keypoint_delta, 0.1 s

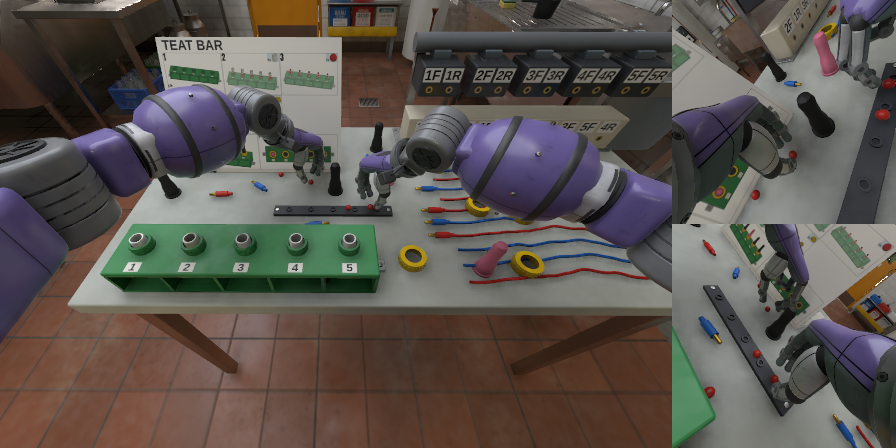R 79 402 411, 0 100 0, -49 0 87, 25, tips 15 27 124, 24 67 125, 6 66 125, -10 41 66. L -64 411 505, -1 100 0, -61 -1 -79, 23, tips 15 -28 124, 24 -67 125, 6 -66 125, -10 -40 66. Base. Head 0 50. Camera 1245, 0 77 64, 100 0 0

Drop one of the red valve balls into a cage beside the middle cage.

R500517500498499504503499496t500501500i500499500m500498500r500500499 L500515500502501504497501497t500498500i500501501m500502500r500500500 B500500500
